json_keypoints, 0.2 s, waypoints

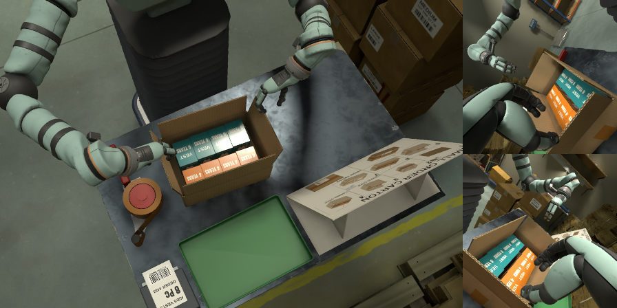R 487 -236 1072, -9 13 -99, 7 99 13, 35, tips 13 16 105, 18 63 105, 4 63 106. L 472 86 1045, 25 -14 -96, 8 99 -12, 35, tips 12 -15 104, 17 -63 105, 4 -63 105. Base. Camera 912 -281 2092, -32 19 -93, 46 89 2
{"right": {"points": [498.5, -251.6, 1190.2, 485.2, -262.7, 1068.3, 489.3, -208.6, 1075.2], "thumb": [12.7, 15.9, 104.8], "index": [17.6, 63.2, 105.2], "middle": [3.7, 63.3, 105.5]}, "left": {"points": [442.0, 102.8, 1159.9, 473.8, 113.4, 1041.4, 469.5, 58.8, 1048.2], "thumb": [12.4, -15.3, 104.4], "index": [17.5, -63.5, 105.3], "middle": [3.8, -62.7, 104.7]}, "base": [0.0, 0.0, 0.000]}

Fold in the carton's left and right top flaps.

{"right": {"points": [497.7, -252.5, 1157.5, 484.4, -263.4, 1035.6, 488.5, -209.1, 1042.7], "thumb": [12.8, 15.6, 104.8], "index": [17.6, 63.3, 105.9], "middle": [3.8, 63.5, 105.1]}, "left": {"points": [442.2, 103.1, 1146.5, 473.9, 113.8, 1028.0, 469.7, 59.3, 1034.8], "thumb": [12.5, -15.2, 104.4], "index": [18.3, -63.4, 105.1], "middle": [3.7, -62.8, 104.8]}, "base": [-0.1, 0.0, 0.000]}
